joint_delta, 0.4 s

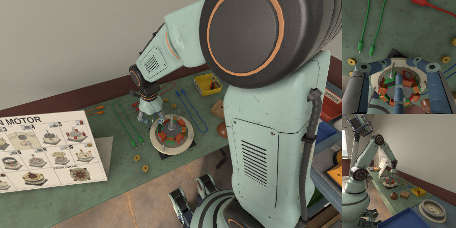R joints -14 13 113 -3 44 102, 400 100 81, -1 0 -100, 6 -100 0, 40, tips 0 -28 147, 24 14 147, -24 14 147. Torso joints 163. Base. Head -25 55. Camera 46 180 623, 52 -24 -82, -42 -91 0

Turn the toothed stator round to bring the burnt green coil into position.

R568505486519503733501t500500500i500500500m499502501 B500500500 E499500
